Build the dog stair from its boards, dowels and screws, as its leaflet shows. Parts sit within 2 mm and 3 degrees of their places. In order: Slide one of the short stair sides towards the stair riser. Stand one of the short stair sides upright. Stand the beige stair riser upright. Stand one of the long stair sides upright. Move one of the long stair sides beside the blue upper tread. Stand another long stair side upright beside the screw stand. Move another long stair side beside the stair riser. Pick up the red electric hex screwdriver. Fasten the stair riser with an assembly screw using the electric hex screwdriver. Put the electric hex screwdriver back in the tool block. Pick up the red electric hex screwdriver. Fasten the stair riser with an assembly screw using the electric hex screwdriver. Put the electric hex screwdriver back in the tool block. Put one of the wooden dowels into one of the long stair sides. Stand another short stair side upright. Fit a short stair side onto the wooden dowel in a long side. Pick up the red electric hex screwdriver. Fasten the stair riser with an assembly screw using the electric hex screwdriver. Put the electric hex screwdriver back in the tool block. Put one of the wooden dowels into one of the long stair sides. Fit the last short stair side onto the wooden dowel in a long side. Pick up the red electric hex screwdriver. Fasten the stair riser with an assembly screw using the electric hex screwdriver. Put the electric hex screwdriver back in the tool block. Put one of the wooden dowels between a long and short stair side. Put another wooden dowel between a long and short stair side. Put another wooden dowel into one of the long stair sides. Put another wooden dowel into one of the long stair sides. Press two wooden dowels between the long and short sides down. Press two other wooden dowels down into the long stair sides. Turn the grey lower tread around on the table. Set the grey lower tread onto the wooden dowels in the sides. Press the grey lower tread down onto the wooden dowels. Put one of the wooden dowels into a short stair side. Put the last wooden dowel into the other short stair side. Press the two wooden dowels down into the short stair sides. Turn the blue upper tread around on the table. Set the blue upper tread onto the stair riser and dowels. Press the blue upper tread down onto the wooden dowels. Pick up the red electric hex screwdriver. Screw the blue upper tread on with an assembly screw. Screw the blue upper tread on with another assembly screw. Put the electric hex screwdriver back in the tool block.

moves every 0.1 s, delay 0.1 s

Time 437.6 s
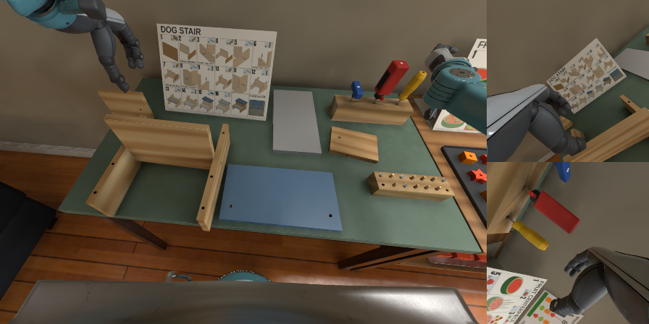C556 R652573382594512532469494595058t515510625i521583626m504583625e625554274 L449555341501600501498501400058t515490624i521417625m504417625e392545286

B465497478
B481498488
hold
hold
hold
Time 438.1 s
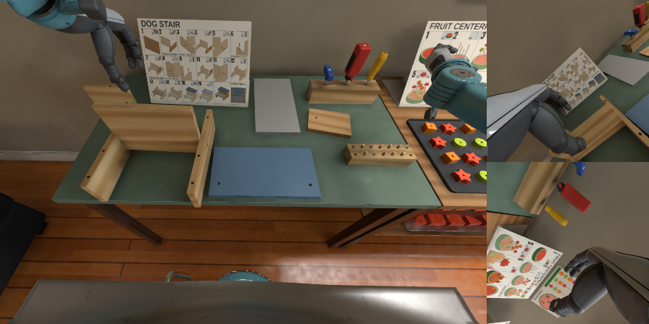C556 R652573382594512532468494595058t515510625i521583626m504583625e625554274 L449555341501600502498502400058t515490624i521417625m504417625e392545286

hold
hold
hold
R500500501
hold
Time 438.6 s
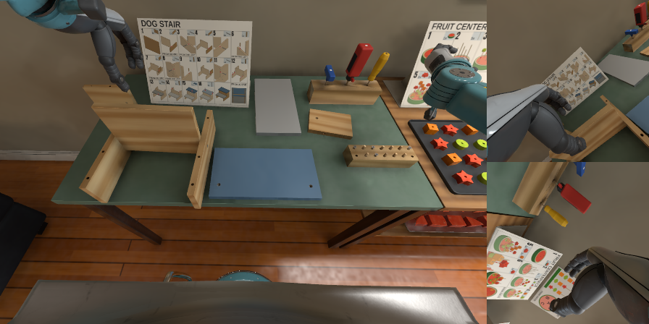C556 R652573382594512532468494595058t515510625i521583626m504583625e625554274 L449555341501600501498501400058t515490624i521417625m504417625e392545286

hold
hold
hold
Rt500498500i499503500m500495499
Rt500491501i497511501m500482490
Rt500483500i495518500m501464470
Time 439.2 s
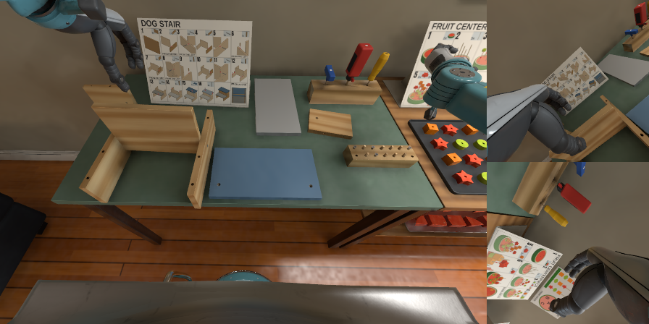C556 R652573382594512532468494595058t515509625i521585626m504580624e625554274 L449555341501600501498501400058t515490624i521417625m504417625e392545286

Rt500481498i495518497m501469460
Ri497511497m502481462
hold
Rm501499492
Rm500500497
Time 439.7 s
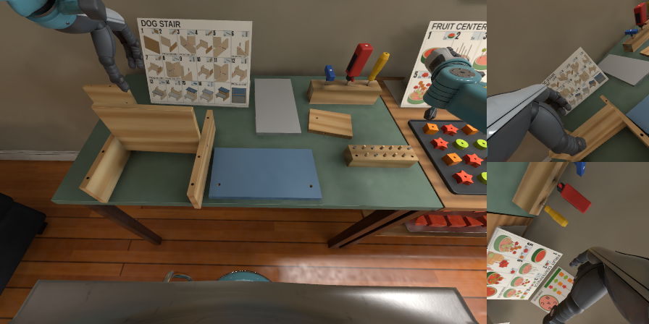C556 R652573382594512532468494595071t515489623i515605624m506543576e625554274 L449555341501600501498501400058t515490624i521417625m504417625e392545286

hold
Rt501504501i500496501
R498503496501503505500t501511501i500487502
R495507491502506511500t500516501i499482502
R493510488503509515500t500514501i500485501
R494511487503510516500t500512500i500489500
R494511487504510516500t500513500i500490500
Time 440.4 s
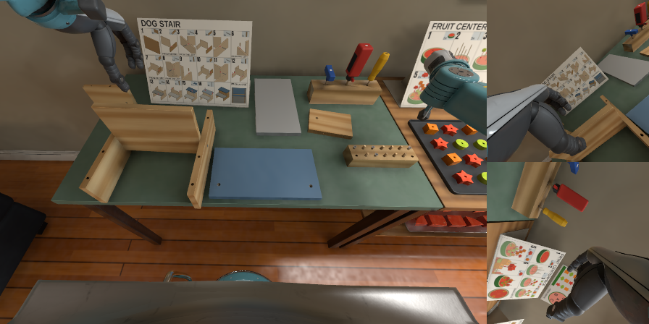C556 R650575379594524525477488597048t515503624i515588626m506544574e626555273 L449555341501600501498501400058t515490624i521417625m504417625e392545286

R494511487504509516500t500512500i500489500
R494511487503509516500t500511500i500489500
R494511486503510516500t500509500i500487500
R494511486503510516500t500509500i500494500
R495511487503510515500t500508500i500493500
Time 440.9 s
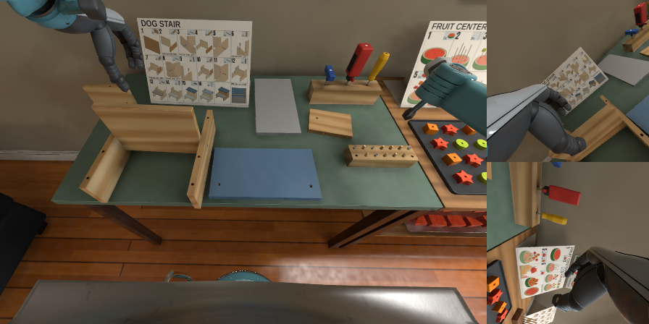C556 R647582372586549512498479598023t515520625i515572626m506544574e626556272 L449555341501600501498501400058t515490624i521417625m504417625e392545286

R495511487503509515500t500502499i500494499
R495511487504509516500i500498500
R495511486504510516500t500501500i500498500
R495511486503510516500t500507499i500494498m500500499e504498494
R495511486503509516500t500499501i500500499
